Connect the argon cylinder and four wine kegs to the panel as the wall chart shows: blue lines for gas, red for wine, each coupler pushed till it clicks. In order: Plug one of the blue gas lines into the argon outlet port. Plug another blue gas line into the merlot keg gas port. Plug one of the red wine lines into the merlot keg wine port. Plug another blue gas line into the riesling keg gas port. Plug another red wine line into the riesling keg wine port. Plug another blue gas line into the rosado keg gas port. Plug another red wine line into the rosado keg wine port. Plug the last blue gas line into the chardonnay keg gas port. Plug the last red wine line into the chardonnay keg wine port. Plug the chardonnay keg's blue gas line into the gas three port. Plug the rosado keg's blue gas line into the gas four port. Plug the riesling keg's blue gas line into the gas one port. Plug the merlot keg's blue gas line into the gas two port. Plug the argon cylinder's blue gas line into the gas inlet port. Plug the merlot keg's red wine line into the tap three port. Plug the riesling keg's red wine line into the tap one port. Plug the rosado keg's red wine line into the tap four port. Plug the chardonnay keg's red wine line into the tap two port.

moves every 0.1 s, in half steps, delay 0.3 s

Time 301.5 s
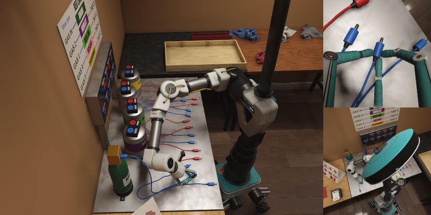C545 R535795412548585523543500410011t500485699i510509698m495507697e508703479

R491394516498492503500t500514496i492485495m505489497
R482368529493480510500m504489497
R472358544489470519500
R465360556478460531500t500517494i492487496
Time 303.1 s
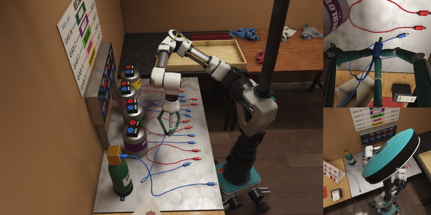C545 R505739444492596473589494455012t500484699i511507699m494506697e517672552

R383462569436506521500
R371472544442508520500i494487496
R366484514449508518500
R379498474464506514500
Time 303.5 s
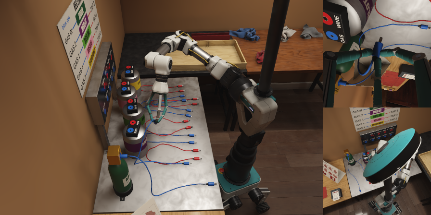C545 R486729458482576438592491462012t500483699i510507699m493505697e534694585

R404508445479504509500t500519494i492485495m505487496e459508464
R439510438t500521493i489484494m507485495
R466508447t500518494i492486495m505486496
R486506468t500516495i494487496m502489497
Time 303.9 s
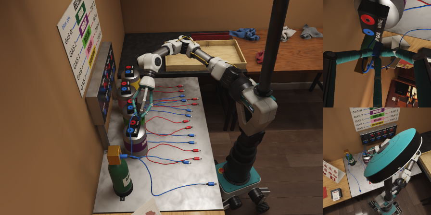C545 R467725460475557422592488462012t500483699i511507699m494505697e535701588

R497502483
hold
Rt500517494i494488496
hold
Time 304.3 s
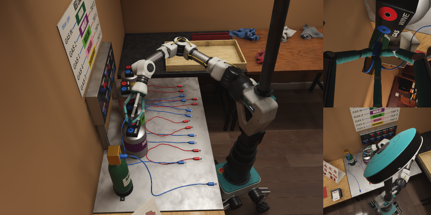C545 R459727451473553420592489462012t500483699i511506699m494505697e529699581

hold
R503504500
R504512498
R504520498
